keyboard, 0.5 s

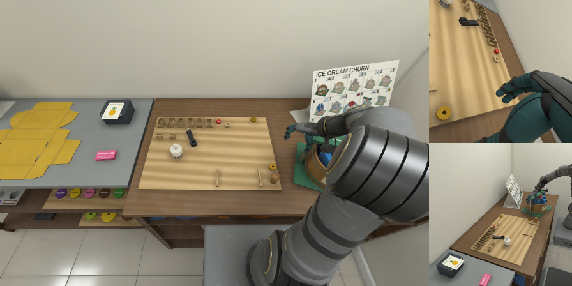R 285 521 405, 2 100 0, -60 1 80, 65, tips 13 1 105, 20 78 106, 6 78 106. Base. Head 0 52. Camera 1543, 0 79 62, 100 0 0

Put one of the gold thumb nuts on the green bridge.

> a36 f91 w2 q11 j1 x1
